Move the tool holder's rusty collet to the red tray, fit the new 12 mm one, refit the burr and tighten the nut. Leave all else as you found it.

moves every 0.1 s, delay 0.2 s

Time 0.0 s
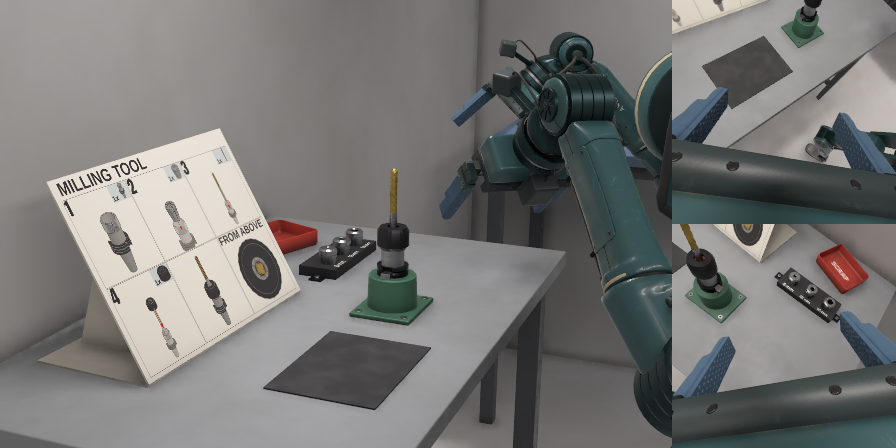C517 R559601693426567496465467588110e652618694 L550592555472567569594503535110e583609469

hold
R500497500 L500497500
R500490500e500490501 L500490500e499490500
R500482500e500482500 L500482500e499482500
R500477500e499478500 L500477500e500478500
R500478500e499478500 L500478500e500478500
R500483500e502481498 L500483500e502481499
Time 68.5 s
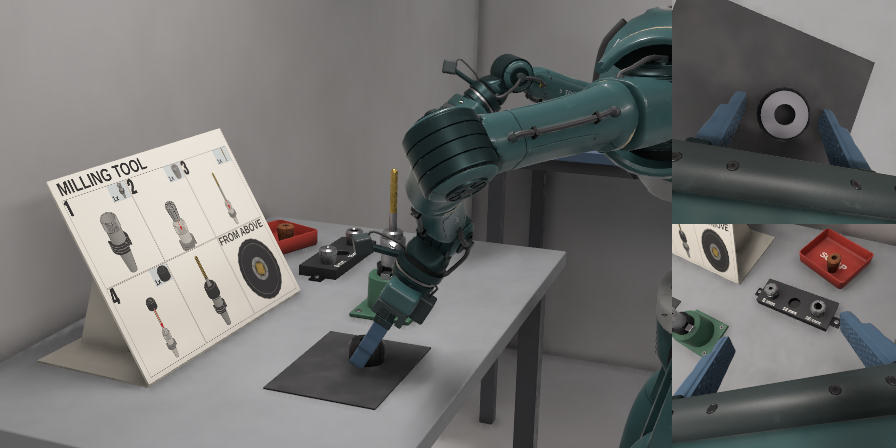C517 R540613715426564481475500597110e650599742 L513656599452587513526500597075e534570527

hold
hold
hold
hold
L500498500
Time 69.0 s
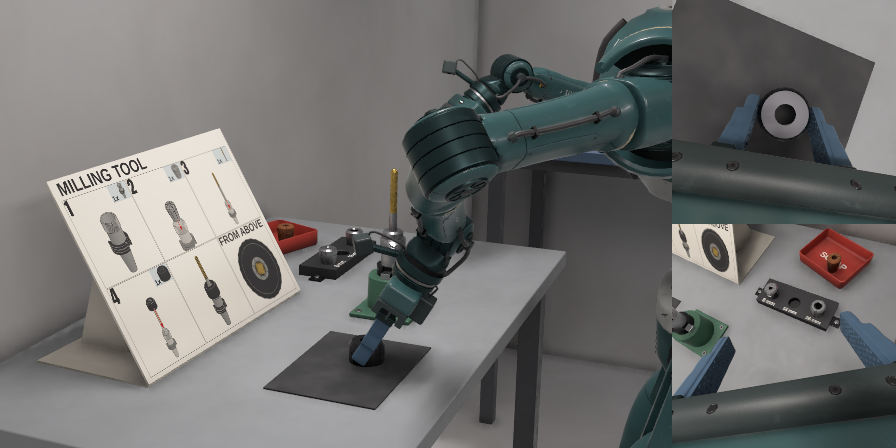C517 R540613715426565481475500597110e650599742 L513656599452587513526500597050e534570527

L500489500
L500477502
L501465510500499500500
Re499500500 L504457520e493479510
L506452527500499500500e490477519
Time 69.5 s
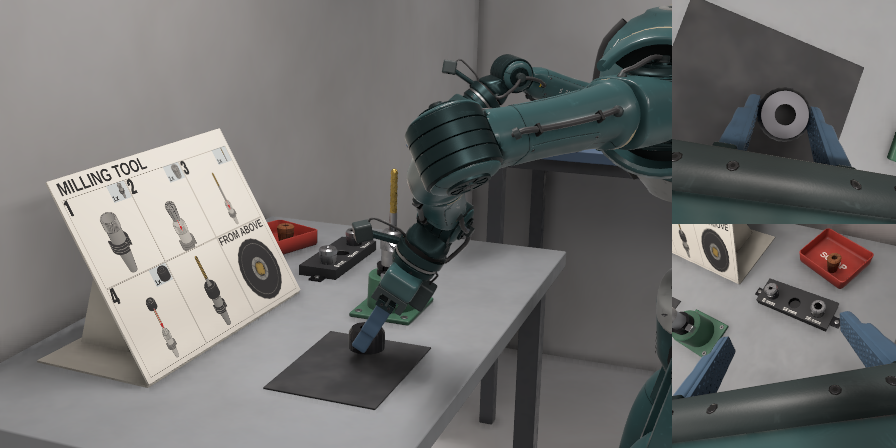C517 R540613715426565481475500597110e650599742 L513650600452587513526500597049e535568526

L506452529e489475524
Re501500499 L506452530500498500500
L506451530
L507453530500499500500
L506451531500499500500e495472528
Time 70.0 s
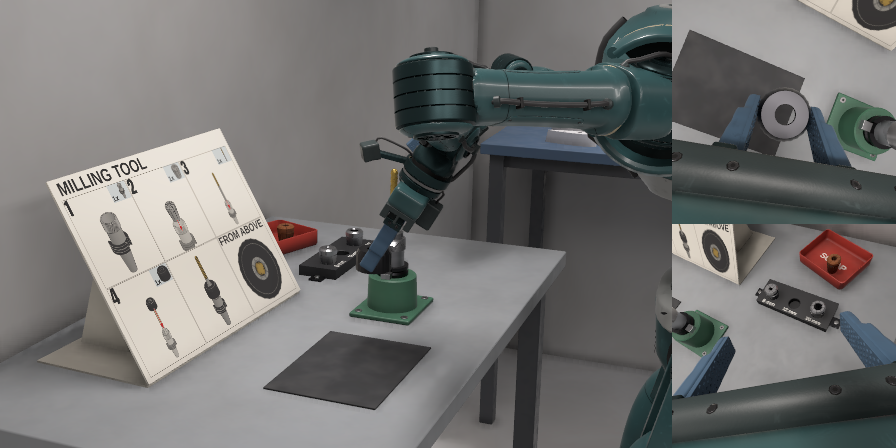C517 R540613715426565481475500597110e650599742 L516625614451587512524500597049e530556535

L507452531500498500500e497470530
L507455531e499472530
L507464532500498500500e499479532
L507473534e500484536
L507487538501499501500e500490540
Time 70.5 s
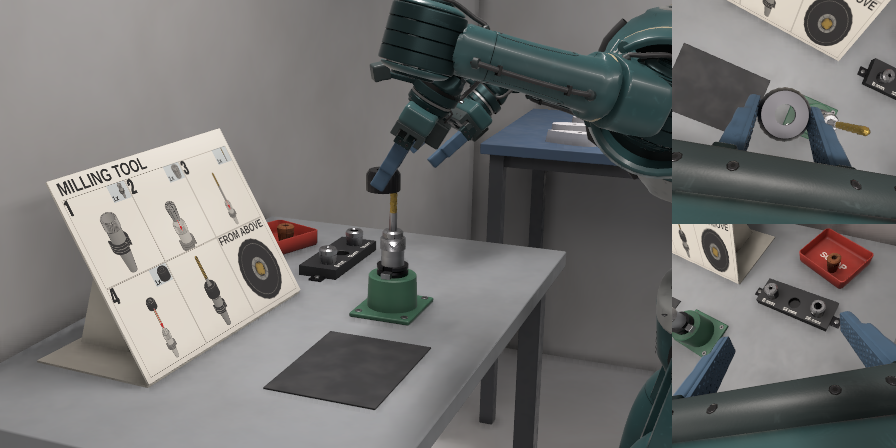C517 R540613715426565481475500597110e650600742 L520600630451587510522500598049e528543550

L507498539501499501500
L506503532
L504503522500499500500
L502502511
L501501504
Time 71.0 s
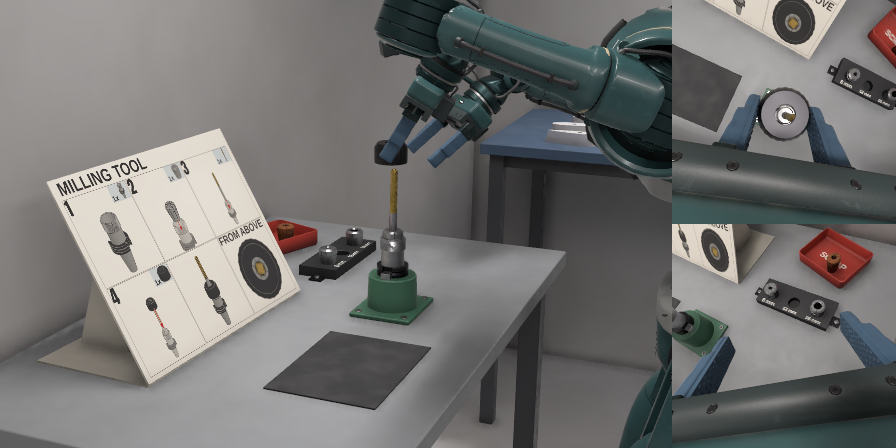C517 R540613715426565481475500597110e650600742 L524596648451587509519500598049e527538571

hold
hold
L502505501
L503513503500498500500
L503521503500490500500
L501526501501480500500
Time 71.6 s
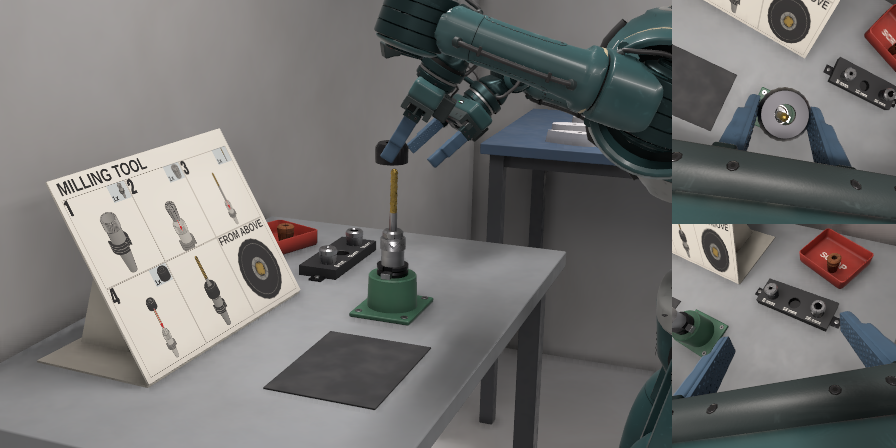C517 R540613715426565481475500597110e650600742 L524598650451587509518500598049e527539574

L500528500500472501500
L501526499500467501500
L501524499500464500500e505515531
L501522499500463500500
L501522499500462501500
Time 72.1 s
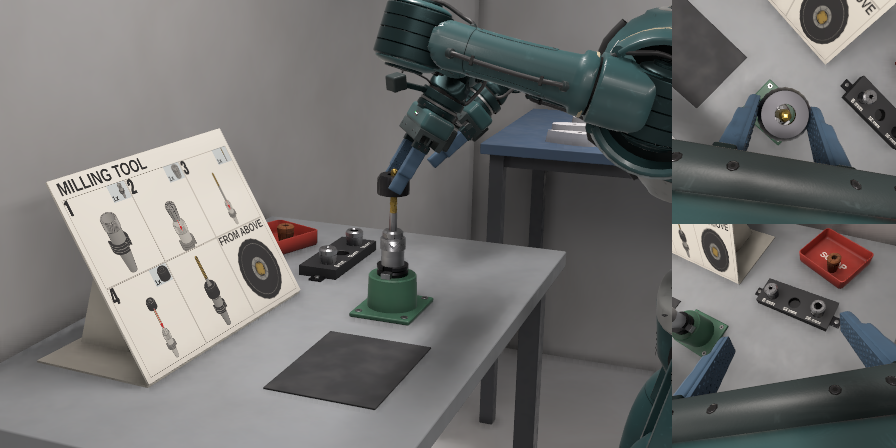C517 R540613715426565481475500597110e650600742 L525611651451587490480500598049e528546587

L501522499501463501500
L501521499501469500500e505515516
L501519499500477500500e506506514
L501516500500487500500e505502511
L500512500e502503505
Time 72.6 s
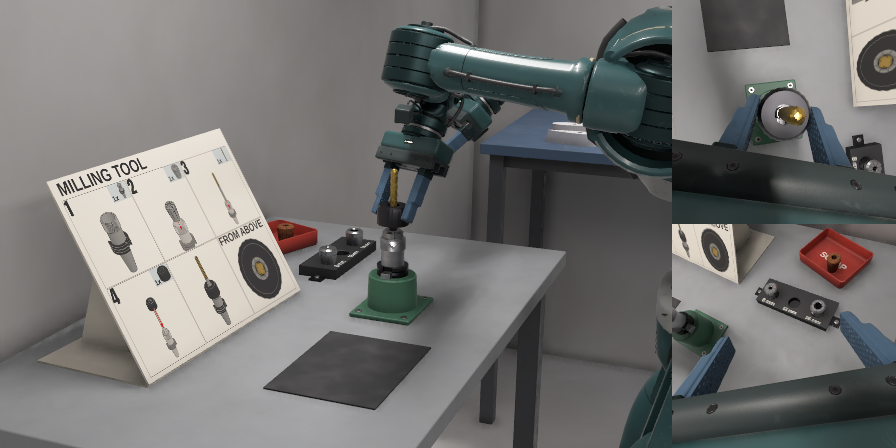C517 R540613715426565481475500597110e650600742 L525623650468587462424500564049e530556599

R500500500 L500510500e500505501
L500506500
L500503500
hold
hold
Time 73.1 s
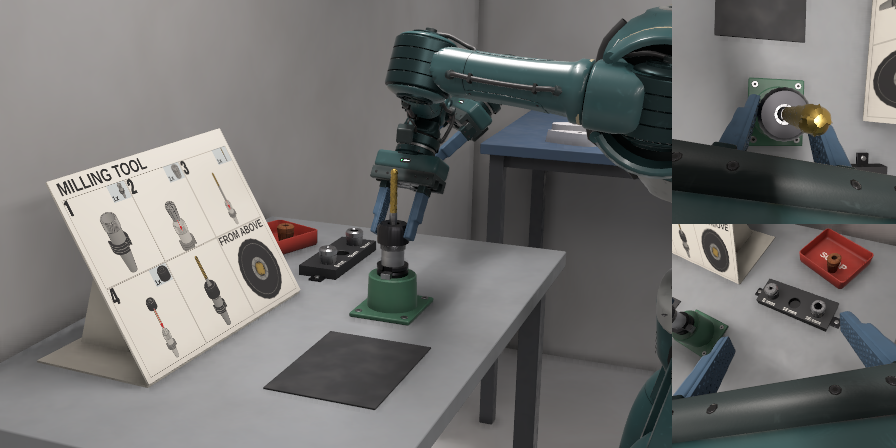C517 R540613715426565481475500597110e650600742 L526629650473587458417501555049e532558602

L500502501500507501500
L499502501500515501500
L499502501501524501500
L499502502501531500500
L499502502500534500500
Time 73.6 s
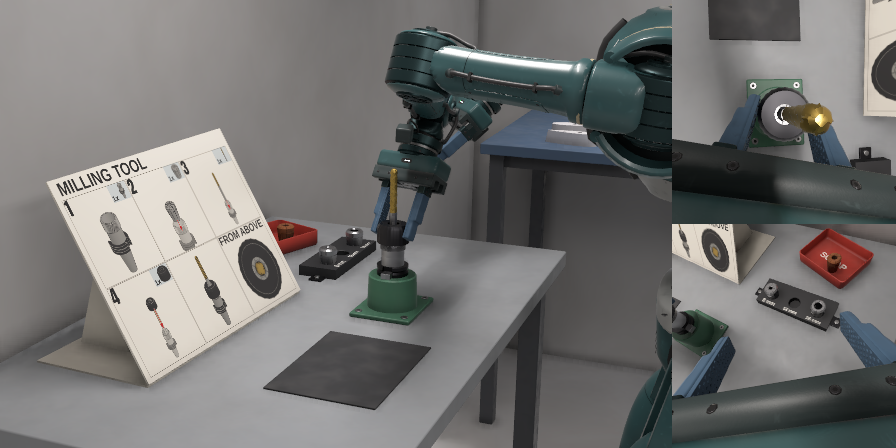C517 R540613715426565481475500597110e650600742 L526629650469586461422501563049e531557602

L499502502500535500500
L499502502500536500500
L499502502500539500500
L500502502500544500500
L500502503500548499500e492489463
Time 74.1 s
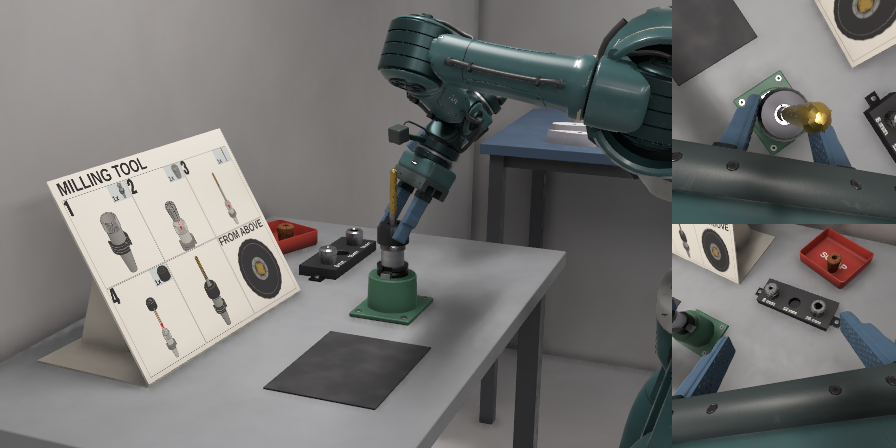C517 R540613715426564481475500597110e650600742 L525629651452586485471500596049e529552594

L500502503500551499500
L501502502499553499500e495491456
L501502502499554499500
L502502501499552499500e501490463
L502502501499543500500e504484480
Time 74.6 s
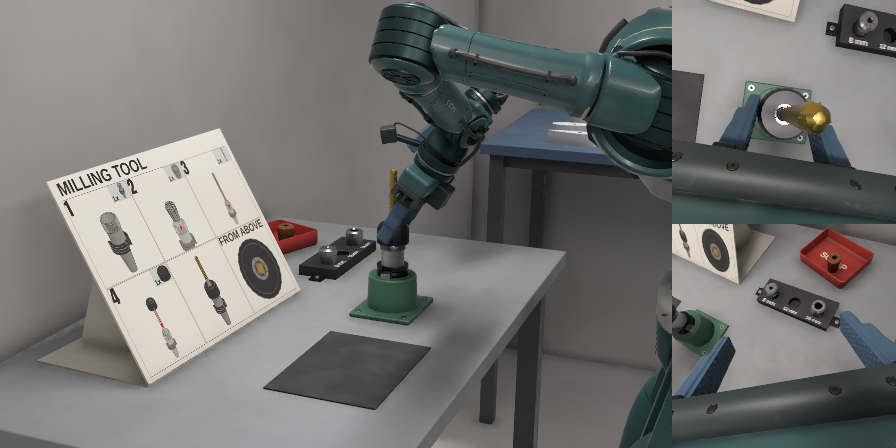C517 R540613715426564481475500597110e650600742 L525629652458586528555500584049e525546574

L502502500499534500500e506481494
L501502500499529500500
L501502499499528500500
L501502500499527500500e497511490
L501502500499526500500
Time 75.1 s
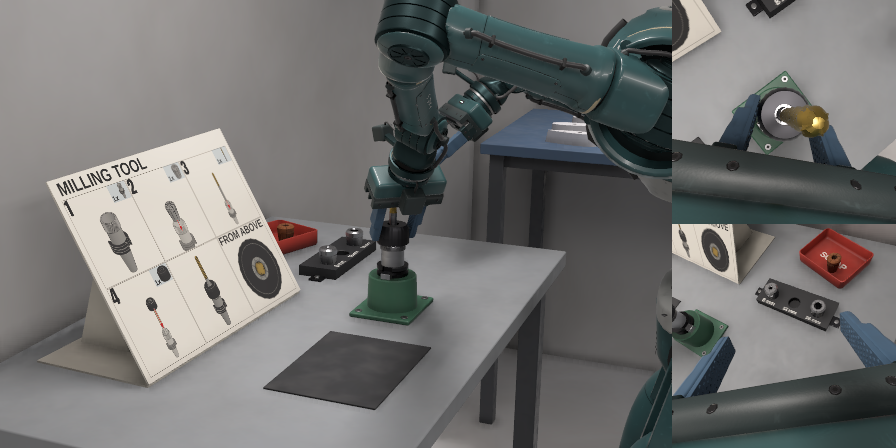C517 R540613715426565481475500597110e650600742 L526629652488586549597500524049e527539564

L501502499500526500500
L501503499500527500500
L501503499499532500500
L501503499499538500500
L501503499499543500500
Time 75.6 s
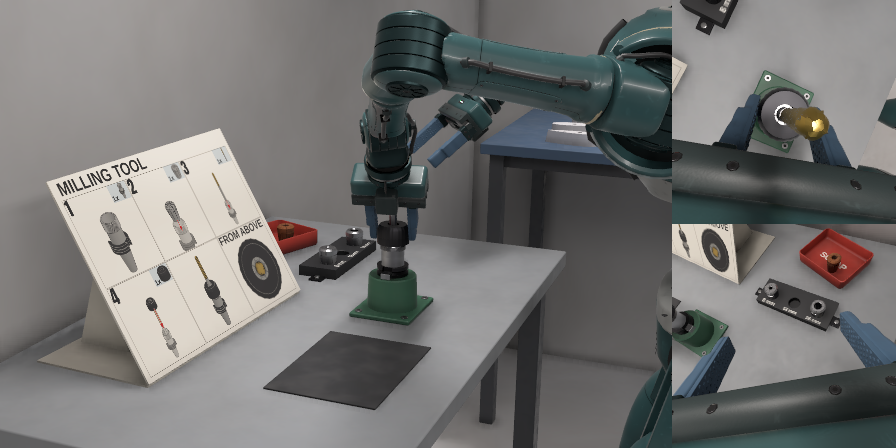C517 R540613715426564481475500597110e650600742 L527629652512586549597500476049e525549557

L501503498499548500500
L501503498499552500500
L501503498499553500500e501512546
L500503497499553500500
L500502497499553500500
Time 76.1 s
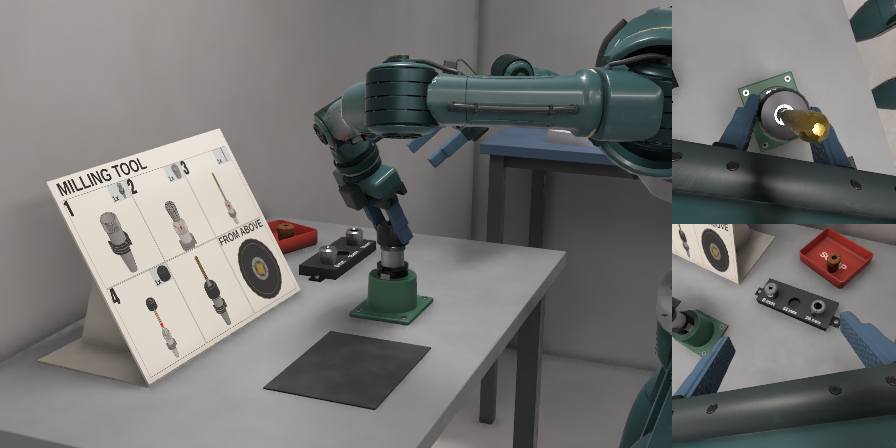C517 R540613715426565481475500597110e650600742 L527629652543587525549500413049e523563568

L499502497499553500500
L499502498499553500500
L498501498499547500500e514497539
L498501499499537500500
L499501499499523501519
